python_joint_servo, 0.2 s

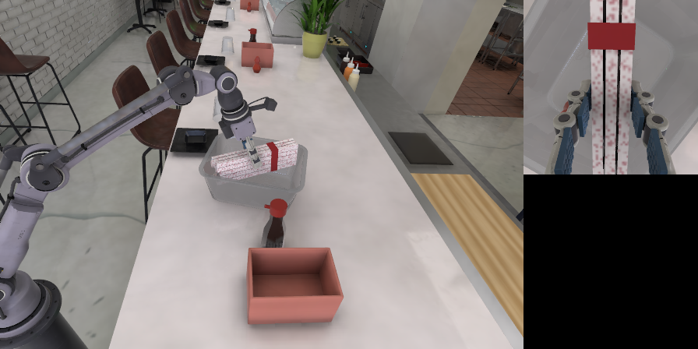R joints 19 36 65 -2 70 7, 589 -215 1193, 32 -15 -94, -44 -90 -1, 37. Camera 100 -630 1670, 61 47 -64, 66 -75 8
arm.servo_j([0.338, 0.634, 1.128, -0.034, 1.216, 0.130])
arm.gripper.move(0.037)

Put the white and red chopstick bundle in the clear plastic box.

arm.servo_j([0.339, 0.629, 1.233, -0.035, 1.255, 0.128])
arm.gripper.move(0.031)
